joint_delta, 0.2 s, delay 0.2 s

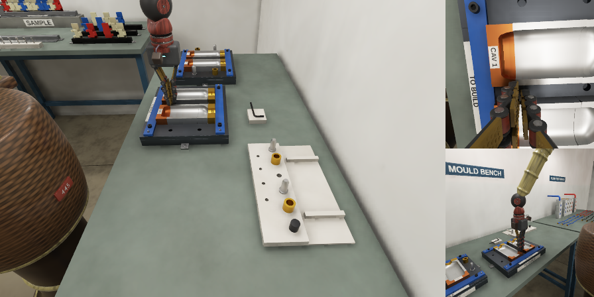R joints -45 19 35 98 1 28 -52, 389 360 77, -1 0 -100, 99 11 -1, 2. Torso joints 321. Camera 629 -333 481, -7 74 -67, 100 9 -1

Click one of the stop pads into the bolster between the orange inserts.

R497507503497492497510510 T499
